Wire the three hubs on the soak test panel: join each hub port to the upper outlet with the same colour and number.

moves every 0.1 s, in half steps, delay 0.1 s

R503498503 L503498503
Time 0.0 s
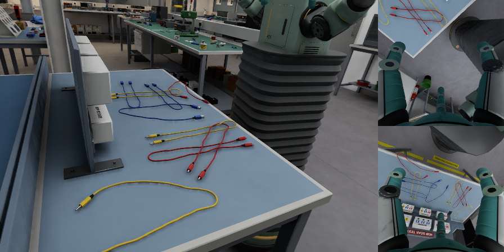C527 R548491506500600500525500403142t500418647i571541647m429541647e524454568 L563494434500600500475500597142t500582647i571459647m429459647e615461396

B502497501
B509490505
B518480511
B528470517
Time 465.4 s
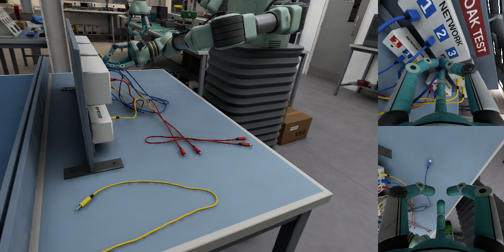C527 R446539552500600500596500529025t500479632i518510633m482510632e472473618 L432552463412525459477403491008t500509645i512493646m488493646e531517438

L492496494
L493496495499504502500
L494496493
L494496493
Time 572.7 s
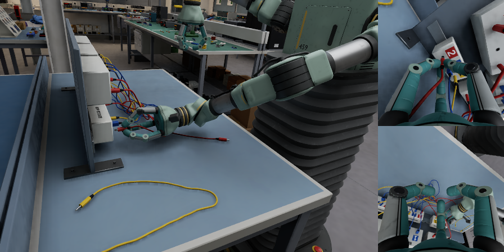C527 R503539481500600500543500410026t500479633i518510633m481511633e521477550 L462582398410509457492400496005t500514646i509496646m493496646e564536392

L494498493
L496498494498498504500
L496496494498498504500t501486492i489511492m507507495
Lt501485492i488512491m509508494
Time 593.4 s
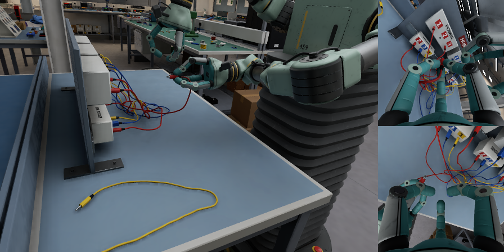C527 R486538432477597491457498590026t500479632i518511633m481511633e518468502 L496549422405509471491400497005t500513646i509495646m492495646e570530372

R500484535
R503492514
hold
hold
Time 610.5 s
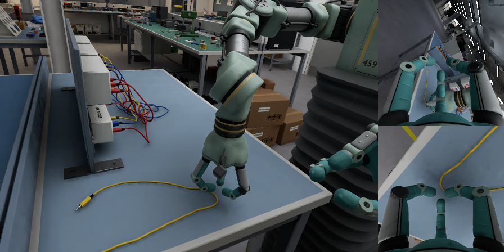C527 R522592351500600500430500572018t500481632i514508631m486508631e539505415 L546543305405510471490401497026t500521647i519489647m482489647e640509272

R501520503
R502512505
R502508505
hold
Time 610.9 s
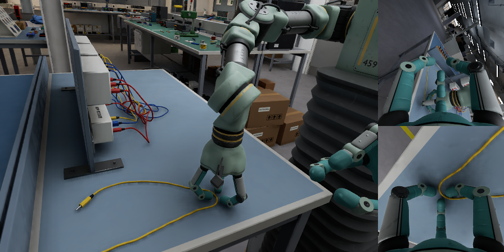C527 R522596351500600500430500572020t500482632i515509632m485509633e540509414 L546543306405510471490401497026t500521647i519489647m482489647e640509272

R501500503
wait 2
Rt500505500i496498500m504498500
hold
Rt500505500i496498500m504498500
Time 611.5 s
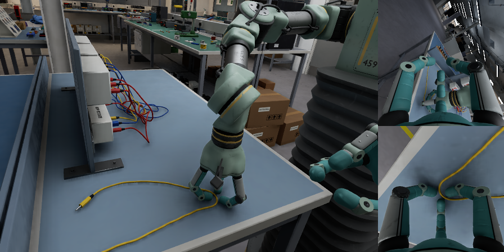C527 R522597351500600500430500572016t500484632i514508632m486508632e540509414 L546543306405510471490401497026t500521647i519489647m482489647e640509272

Rt500504500i496498500m504498500
Rt500504500i496498500m504498500
Rt500504500i496498500m504498500
Rt500504500i496497500m504497500
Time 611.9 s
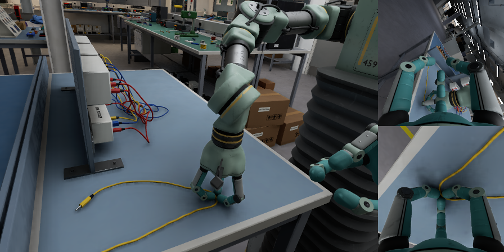C527 R522597351500600500430500572005t500490632i509506632m491506632e540509414 L546543306405510471490401497026t500521647i519489647m482489647e640509272

Rt500504500i496497500m504497500
Rt500505500i496497500m504497500
Rt500500499i495497499m500499499
Rt500500499i494496499
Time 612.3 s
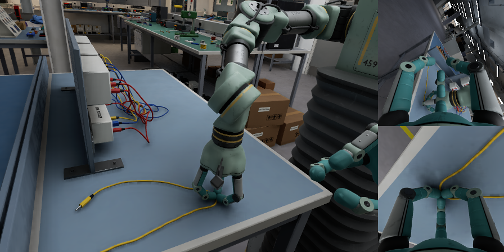C527 R522596351500600500430500572001t500492634i507505634m492505634e540509414 L546543306405510471490401497026t500521647i519489647m482489647e640509272

Rt500505497i495496496m506497496
Rt500508495i491495493m511495493
Rt500511493i488493489m514493490
hold
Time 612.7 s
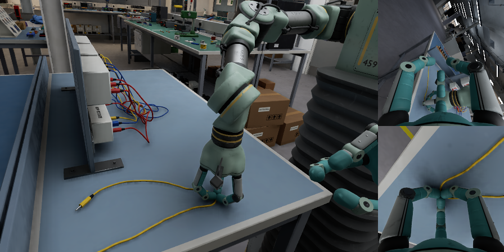C527 R522596351500600500430500572001t500491633i507504634m492505634e540509414 L546543306405510471490401497026t500521647i519489647m482489647e640509272

hold
hold
hold
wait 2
R506492507500496500500
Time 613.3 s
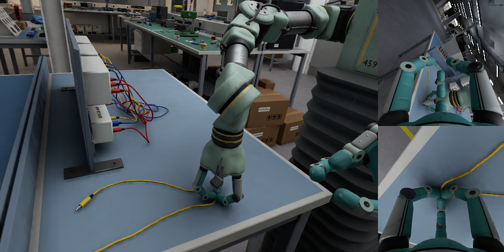C527 R522596351500600500430500572000t500492633i506504634m493505633e540509414 L546543306405510471490401497026t500521647i519489647m482489647e640509272

R513486510500492500500
R535484526500486500500
R558486542500480500500
R578492557500476500500
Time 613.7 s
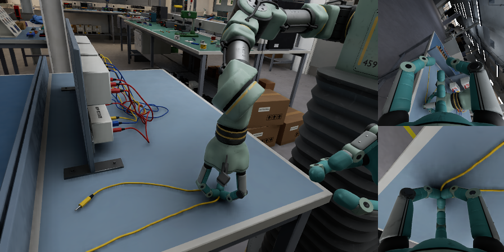C527 R525595353500600500426500568000t500492633i506504634m493505633e539507415 L546543305405510471490401497026t500521647i519489647m482489647e640509272

R582494562500474500500
R580496567501474498500e484474543
R574498571501474498500e485472544
R563498577501474498500
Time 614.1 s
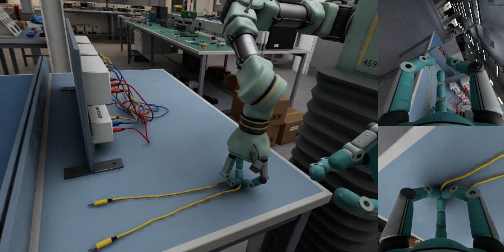C527 R539594363499600500417500555000t500492633i506504634m493505633e535502424 L546543306405510471490401497026t500521647i519489647m482489647e640509272

R550500580501476498500
R540496585500476500500
R535498587500476500500
R533498586500478500500
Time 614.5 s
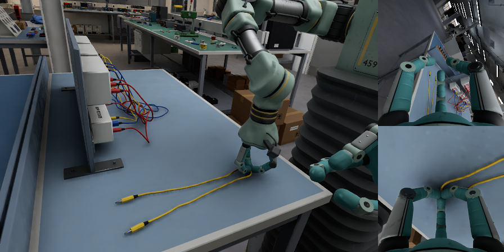C527 R547594377500600500409500542000t500492633i506504634m493505633e533497433 L546543306405510471490401497026t500521647i519489647m482489647e640509272

R530498583501478498500
R526498572501482498500
R520500559501484498500
R512502538500490500500
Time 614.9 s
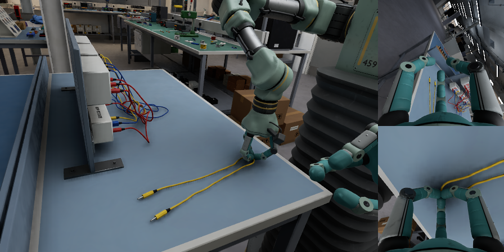C527 R552594391500600500405500530000t500492633i506504634m493505633e531495443 L546543306405510471490401497026t500521647i519489647m482489647e640509272

R507504520
hold
hold
R502500501
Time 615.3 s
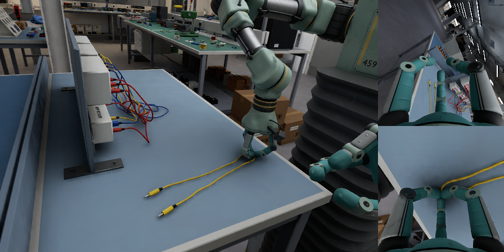C527 R553595394500600500404500527000t500492633i506504634m493505633e530495447 L546543306405510471490401497026t500521647i519489647m482489647e640509272

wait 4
Rt500508494i490494491m510494491
Rt500500497i499499495m502498495
Rt500490499i508504498m493504498
Rt500487500i511506500m489506500
